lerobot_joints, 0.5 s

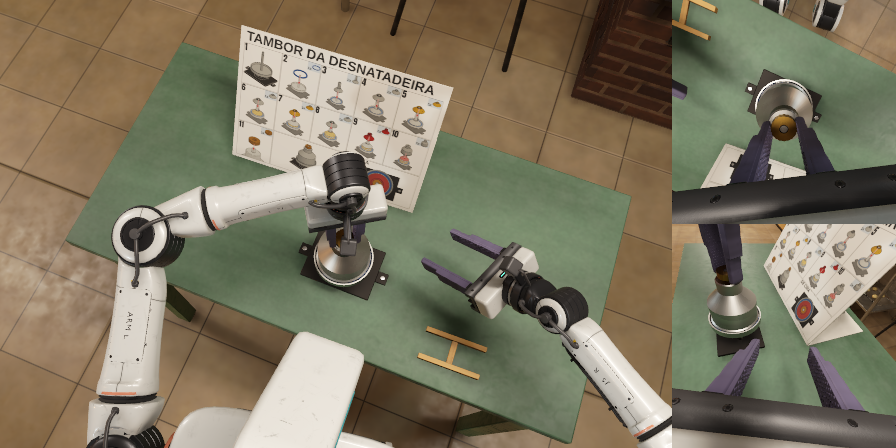R joints 108 71 -113 115 -63 31 -30, 509 -166 137, 43 69 -58, 84 -54 0, 70. L joints 104 12 -88 77 -78 97 -90, 485 18 164, 1 0 -100, -39 92 0, 35. Torso joints 329. Camera 118 -45 1210, 35 7 -93, 22 -98 0
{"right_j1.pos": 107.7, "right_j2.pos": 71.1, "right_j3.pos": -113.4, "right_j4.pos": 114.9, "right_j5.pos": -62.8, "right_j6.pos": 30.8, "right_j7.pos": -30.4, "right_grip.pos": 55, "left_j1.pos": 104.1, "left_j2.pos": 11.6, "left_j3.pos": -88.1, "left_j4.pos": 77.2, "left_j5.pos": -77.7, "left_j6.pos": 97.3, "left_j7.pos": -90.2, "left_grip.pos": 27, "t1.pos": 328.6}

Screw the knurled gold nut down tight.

{"right_j1.pos": 107.7, "right_j2.pos": 71.1, "right_j3.pos": -113.4, "right_j4.pos": 114.8, "right_j5.pos": -62.8, "right_j6.pos": 30.8, "right_j7.pos": -30.5, "right_grip.pos": 55, "left_j1.pos": 104.1, "left_j2.pos": 11.6, "left_j3.pos": -88.1, "left_j4.pos": 77.2, "left_j5.pos": -77.8, "left_j6.pos": 97.4, "left_j7.pos": -90.5, "left_grip.pos": 46, "t1.pos": 328.6}
